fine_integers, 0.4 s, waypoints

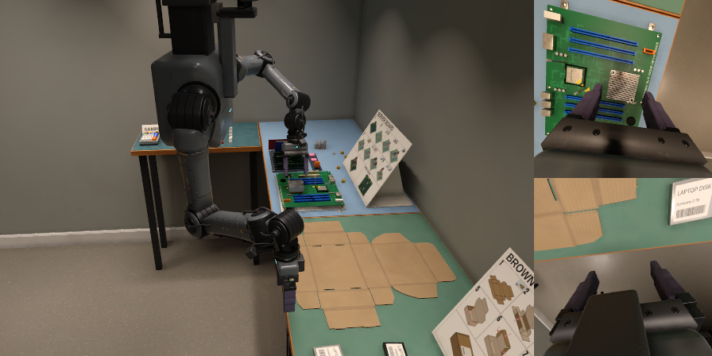R 313 -448 97, 0 0 -100, 24 -97 0, 94. L 305 282 102, 4 -25 -97, -98 -19 1, 71. Base. Camera 372 -1369 897, -10 89 -45, 99 11 -1
31347,-44774,9676,31151,3784,39,9400,30464,28221,10150,22818,-18892,2825,7051,0,0,0

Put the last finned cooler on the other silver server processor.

31326,-44755,9670,31148,3784,34,9400,29195,35612,13799,24475,-17321,1992,7051,3,1,0
